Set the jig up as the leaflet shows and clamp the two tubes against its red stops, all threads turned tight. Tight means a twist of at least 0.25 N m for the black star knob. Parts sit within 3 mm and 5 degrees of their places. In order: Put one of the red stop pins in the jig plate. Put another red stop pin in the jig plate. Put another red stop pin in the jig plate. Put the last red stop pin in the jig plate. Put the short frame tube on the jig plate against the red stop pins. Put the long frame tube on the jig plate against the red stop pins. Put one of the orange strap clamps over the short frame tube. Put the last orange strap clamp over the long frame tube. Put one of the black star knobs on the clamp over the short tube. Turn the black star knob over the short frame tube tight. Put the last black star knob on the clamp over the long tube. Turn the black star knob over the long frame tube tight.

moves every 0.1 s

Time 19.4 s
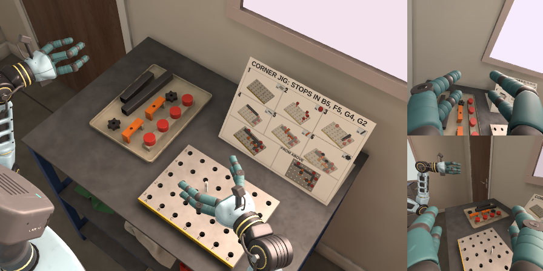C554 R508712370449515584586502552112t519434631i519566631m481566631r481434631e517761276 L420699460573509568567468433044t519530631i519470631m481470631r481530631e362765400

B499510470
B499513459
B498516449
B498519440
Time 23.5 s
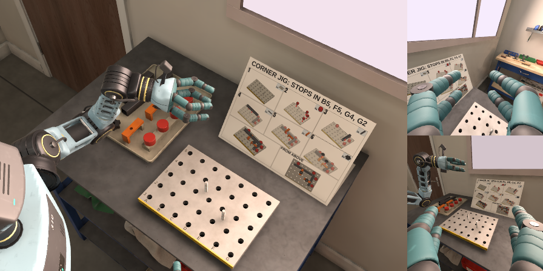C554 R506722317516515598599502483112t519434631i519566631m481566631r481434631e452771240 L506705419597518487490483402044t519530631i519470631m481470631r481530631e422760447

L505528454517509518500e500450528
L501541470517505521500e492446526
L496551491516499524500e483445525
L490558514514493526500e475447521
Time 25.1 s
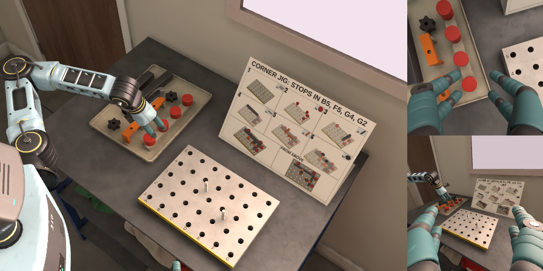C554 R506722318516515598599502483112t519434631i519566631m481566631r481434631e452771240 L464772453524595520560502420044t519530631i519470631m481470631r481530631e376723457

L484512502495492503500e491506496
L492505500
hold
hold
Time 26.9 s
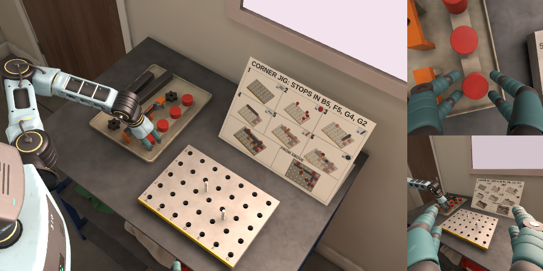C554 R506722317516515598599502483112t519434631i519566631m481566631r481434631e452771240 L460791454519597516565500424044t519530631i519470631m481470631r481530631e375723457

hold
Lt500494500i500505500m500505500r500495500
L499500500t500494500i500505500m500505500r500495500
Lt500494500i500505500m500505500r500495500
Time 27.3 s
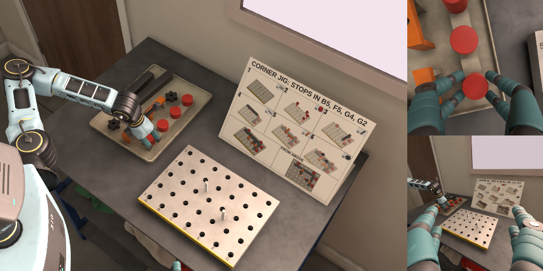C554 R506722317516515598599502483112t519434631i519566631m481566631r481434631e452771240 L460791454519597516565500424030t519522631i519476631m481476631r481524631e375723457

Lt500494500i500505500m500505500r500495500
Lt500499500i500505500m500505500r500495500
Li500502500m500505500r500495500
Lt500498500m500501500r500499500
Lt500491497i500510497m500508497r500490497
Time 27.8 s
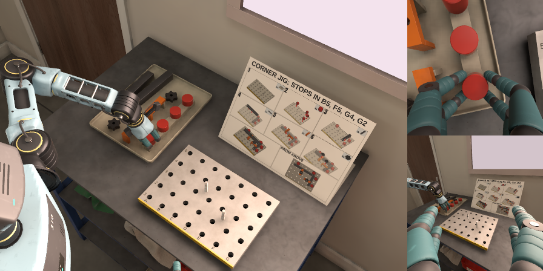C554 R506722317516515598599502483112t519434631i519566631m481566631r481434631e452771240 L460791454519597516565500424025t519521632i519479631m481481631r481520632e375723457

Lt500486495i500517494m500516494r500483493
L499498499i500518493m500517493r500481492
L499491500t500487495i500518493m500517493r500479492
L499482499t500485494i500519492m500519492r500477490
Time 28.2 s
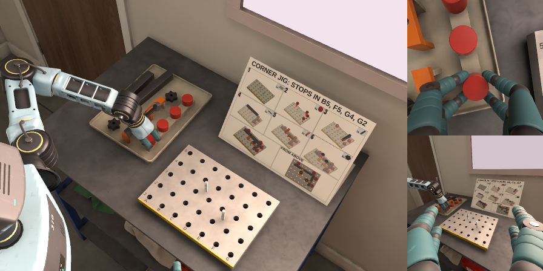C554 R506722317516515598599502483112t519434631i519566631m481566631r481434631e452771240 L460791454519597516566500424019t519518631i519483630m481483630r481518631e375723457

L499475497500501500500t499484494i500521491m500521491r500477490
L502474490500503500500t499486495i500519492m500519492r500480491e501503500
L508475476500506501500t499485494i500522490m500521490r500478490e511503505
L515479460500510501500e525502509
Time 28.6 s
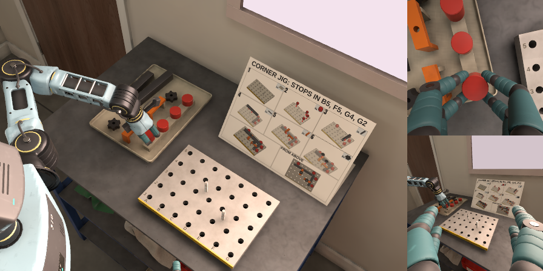C554 R506722318516515598599502483112t519434631i519566631m481566631r481434631e452771240 L461783451520597515563500422018t519517630i519482630m481483630r481517630e375724457

L523483446500513502500
L529487438500515502500
L533489436499515502500
L536490436499515501500
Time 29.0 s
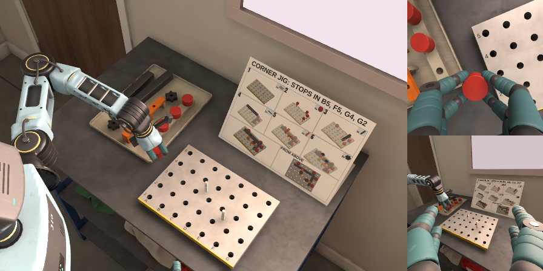C554 R506722318516515598599502483112t519434631i519566631m481566631r481434631e452771240 L470778430519597512549501413018t519517630i519483630m481483630r481517630e393723462

L539491437499515501500
L541492438499515500500e578492490
L543492440499515500500e576490482
L545493441499515500500
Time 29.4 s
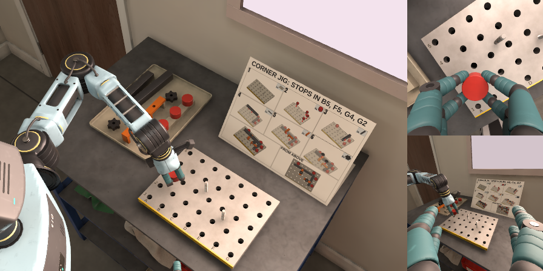C554 R506722318516515598599502483112t519434631i519566631m481566631r481434631e451770240 L485775408520598508532502405018t519517630i519483630m481483630r481517630e421720459

L547494443499515500500
L550494445499514500500
L552495447499515499500
L554496449499515499500
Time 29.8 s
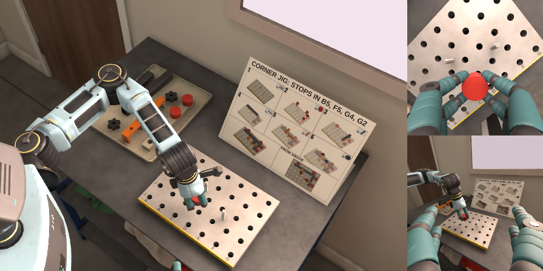C554 R506722317516515598599502483112t519434631i519566631m481566631r481434631e452771240 L502773388519598504515502401018t519517630i519483630m481483630r481517630e445719446

L556498451498516498500
L556501454498515498500
L554507461499515498500
L548513469499513498500
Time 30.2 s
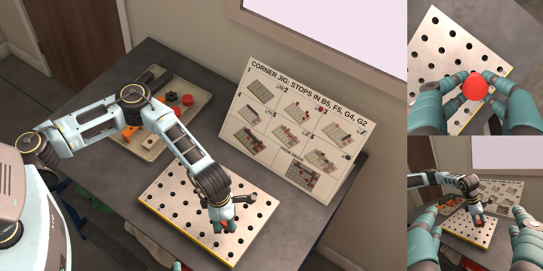C554 R506722317516515598599502483112t519434631i519566631m481566631r481434631e452771240 L522774371519598499496500400018t519517630i519483630m481483630r481517630e460720428

L531519482499509498500
L514521493
L503515500
hold
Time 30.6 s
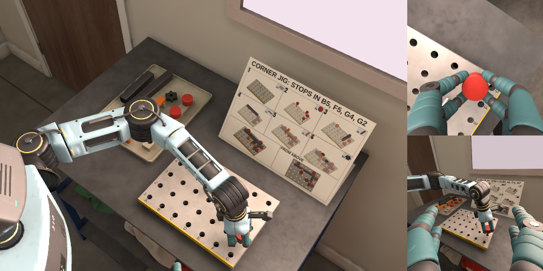C554 R506722317516515598599502483112t519434631i519566631m481566631r481434631e452771240 L530781366520598497488500401018t519517630i519483630m481483630r481517630e464723420

R498499501
L500499501500500499500
hold
L499499501
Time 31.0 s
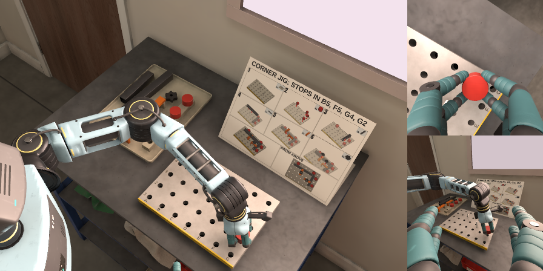C554 R506722317516515598599502483112t519434631i519566631m481566631r481434631e452771240 L531782366521598497488500401018t519517630i519483630m481483630r481517630e464724421

L499501502
L499504502
L499505502500500501500
L498505501
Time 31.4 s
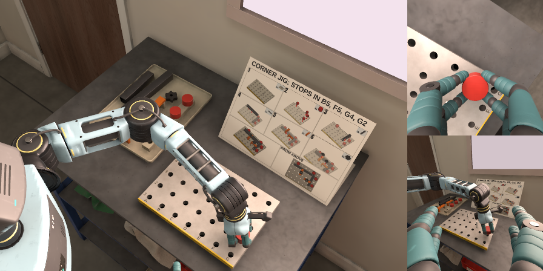C554 R506722317516515598599502483112t519434631i519566631m481566631r481434631e452771240 L531783366520598497488500401018t519517630i519483630m481483630r481517630e464724421

L498503501
Li501522490m501521490r501478489
Li501522490m501521490r501478489
Li501522490m501521490r501478489
Lt499486495i501522490m501521490r501479490
Li501522490m501521490r501479490
Li501522490m501521490r501479490
Li501522490m501521491r501479490
Li501522490m501521491r501478490
L499499501i502522490m502521490r501478490
Li502522490m502521490r502479490
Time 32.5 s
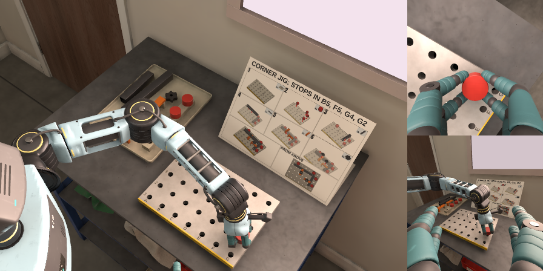C554 R506722317516515598599502483112t519434631i519566631m481566631r481434631e452771240 L531784367520598497488500401018t519517630i519482630m481483630r481516630e464725421

Li502522490m502521490r502479490
Li502522490m502521490r502479490
Li502522490m502521490r502478490
L498499500i502522490m502521490r502478490
L498501500i502522490m502521490r502479490
L498502500i502522490m502521490r502479490
L498502500500500501500i502522490m502521490r502478490
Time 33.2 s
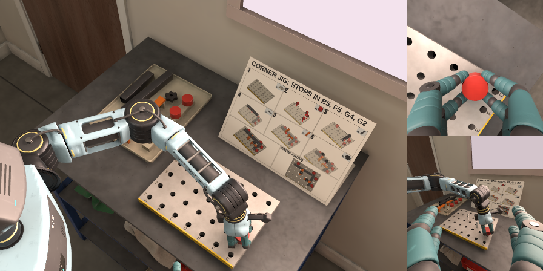C554 R506722317516515598599502483112t519434631i519566631m481566631r481434631e452771240 L531785366520598497488500401018t519517630i519482630m481483630r481516630e464725420

L498502500i502522490m502521490r502478490
Li502522490m502520491r502479490
L499502500i502522490m502518493r502481491
L499502501t498486495i502522490m502517493r502481491
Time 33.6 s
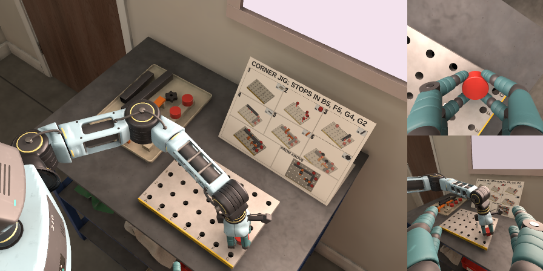C554 R506722317516515598599502483112t519434631i519566631m481566631r481434631e452771240 L531786366519598497488500401018t520517630i519482630m481486629r481514629e464725420

Li502523490m502517493r502482492
Li502523489m502517492r502482491
Li502523489m502517492r502482491
L499500500i502523489m502517492r502482491
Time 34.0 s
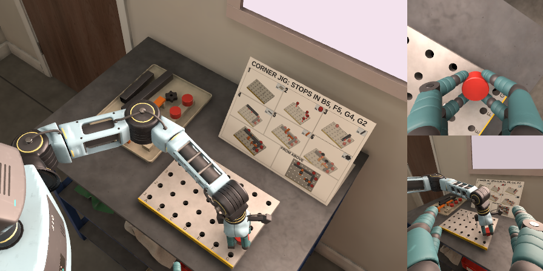C554 R506722317516515598599502483112t519434631i519566631m481566631r481434631e452771240 L531786366519598497488500401018t520517631i519482630m481486629r481514629e464726420

Li502523490m502517493r502482492
Li502523490m502516493r502482492
L499497500i502523490m502516493r502482492
L499492500t497486494i503523489m503516493r503482492
L499491501i503523489m503516493r503482492
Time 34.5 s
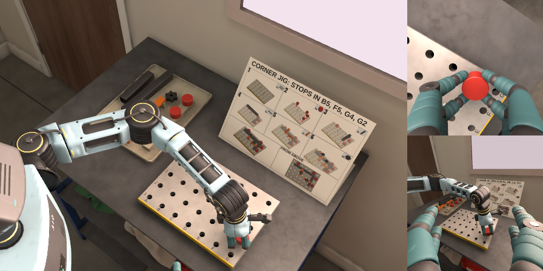C554 R506722317516515598599502483112t519434631i519566631m481566631r481434631e452771240 L531786366519598497488500401019t520517631i519482631m481486629r481514629e464725420

L499493501i503523489m503517493r503482492
Li503523489m503517493r503483492
Li503523489m503517492r503483492
L498498500i503523489m503517492r503483492
Li503523489m503517492r503483492
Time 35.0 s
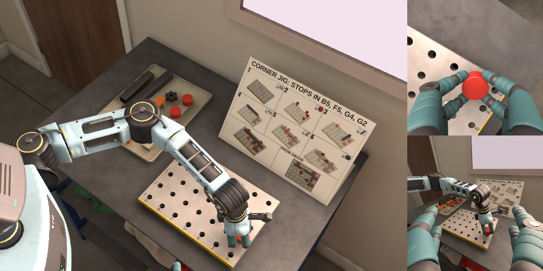C554 R506722317516515598599502483112t519434631i519566631m481566631r481434631e452771240 L531784366519598497488500401019t520517631i519482631m481486630r481514629e464725420

L499498500501500502500i503523489m503517492r503483492
L499499501501500506500i503523489m503517492r503483492
L499499500501501510500i503523489m503517493r503483492
L499499501502501512500t498485494i503523489m503517493r503483492
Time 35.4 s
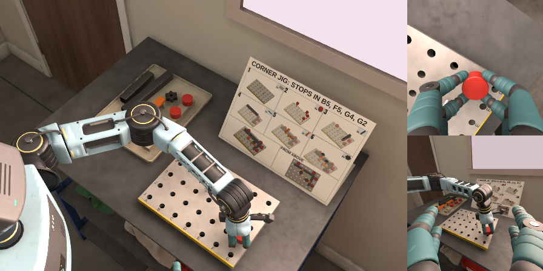C554 R506722317516515598599502483112t519434631i519566631m481566631r481434631e452771240 L531784367512599498488500401019t520517631i519482631m481486630r481514629e465725417

L499499500502500510500i503523489m503517493r503483492
L499498500501500506500i503523489m503517492r503483492
Li503523489m503517492r503483492
Li503523489m503517492r503483492
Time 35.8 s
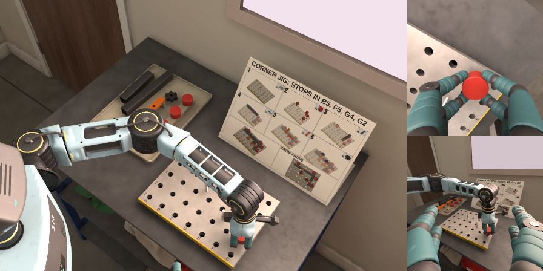C554 R506722317516515598599502483112t519434631i519566631m481566631r481434631e452771240 L531784366503600500487500401019t520517631i519482631m481486630r481514629e467725412

Li503523489m503517493r503483493
Li503523489m503517493r503483493
L499500501i503524489m503517493r503483493
L499502501500499501500i503524489m504517493r503483492
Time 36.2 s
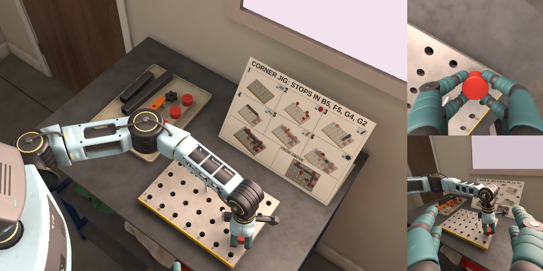C554 R506722317516515598599502483112t519434631i519566631m481566631r481434631e452771240 L531784366503600500487500401019t520517631i519482631m481486630r481514630e467725412

L499504501499499501500i503524489m504517493r504483492
L498504501i504524488m504517492r504483492
L498503501i504524488m504517492r504483492
L498502501i504524488m504517492r504483492
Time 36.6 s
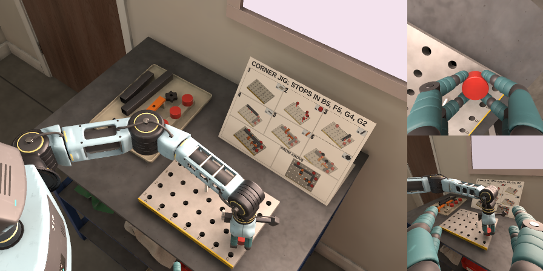C554 R506722317516515598599502483112t519434631i519566631m481566631r481434631e452771240 L531786367502600499488499401019t520517631i519482630m481486630r481514630e467726412

L498502501i504524489m504516493r504483492
Li504524489m504516493r504483492
Li504524489m504516493r504483493
Li504524489m504516493r504483493
Li504524489m504516493r504483493
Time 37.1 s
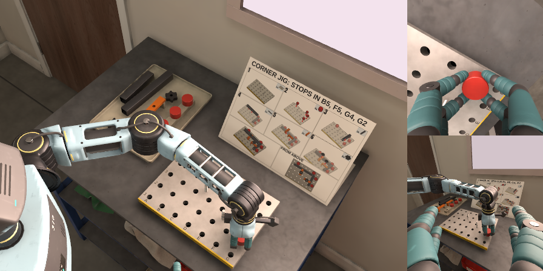C554 R506722317516515598599502483112t519434631i519566631m481566631r481434631e452771240 L531787367502600499488499401019t520517631i519482630m481486630r481514630e467726412

Li504524489m504516493r504483492
L499500501i504524489m504516493r504483492
L499504500i504524489m504516493r504483492
L498507500i504524489m504516493r504483493
L498509501i504524489m504516493r504483493
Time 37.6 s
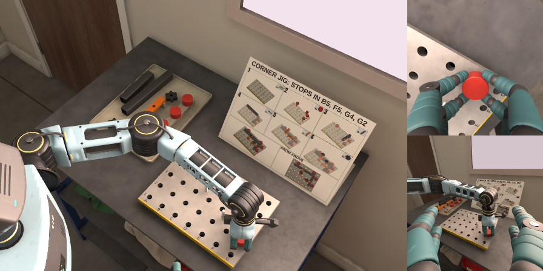C554 R506722317516515598599502483112t519434631i519566631m481566631r481434631e452771240 L530789366502600499488499401019t520517631i519482630m481486630r481514630e467727412

L499507501i504524489m504516493r504483493
Li504524488m504516493r504483492
Li504524488m504516493r504483492
Li504524488m504516493r504483492
Li504524489m504516493r504483493
Li504524489m505516493r505483493
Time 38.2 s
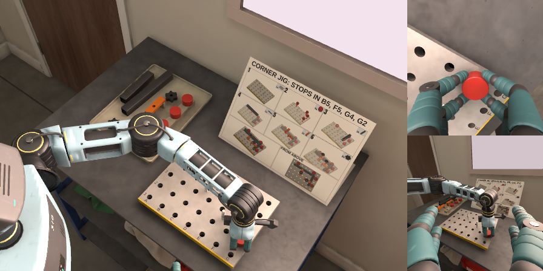C554 R506722317516515598599502483112t519434631i519566631m481566631r481434631e452771240 L530790367502600499488499401019t520517631i519482630m481486630r481514630e467728411

L499501501t499492497i502513495m502508497r502491497
Lt500499500i500500499m500499500r500500499
Lt500502500i500498500m500498500r500502500
L499500501t499504500i500496500m500496500r500504500
L499498501t499511500i500490500m500489500r500512501
L499496501t499512500i500488500m500485501r500515501
L499488501t499508500i500493500m500489501
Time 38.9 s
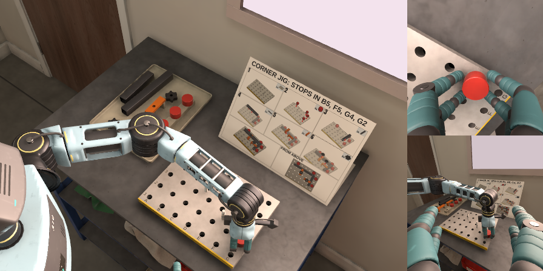C554 R506722317516515598599502483112t519434631i519566631m481566631r481434631e452771240 L531790367502600499488499401039t519528631i519472631m481475630r481525631e467728412

L498479500t499502500i500498500m500495500r500506500
L496468504500499500500m500499500r500501500
L492459510501496500500
L484460525502490499500
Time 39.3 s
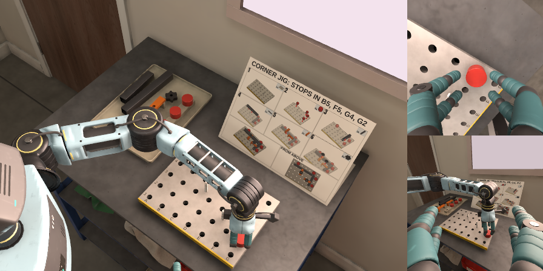C554 R506722317516515598599502483112t519434631i519566631m481566631r481434631e452771240 L530780368502600499490500401044t518530631i519470631m481470631r481530631e466723414

L473470543503484498500
L464483559504480497500e469487558
L459492567504479497500
L457498568503480497500
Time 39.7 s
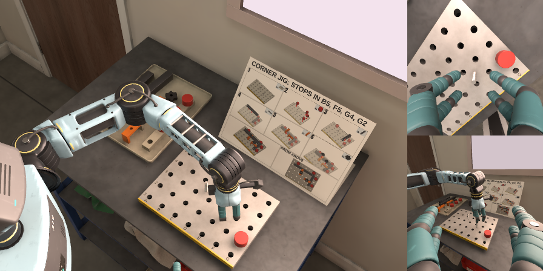C554 R506722317516514598599502483112t519434631i519566631m481566631r481434631e452771240 L519772386507600504511504401044t518530631i519470631m481470631r481530631e457718433

L457502567503480498500
L457504567503480498500
L458505567503481497500
L458506567503481497500
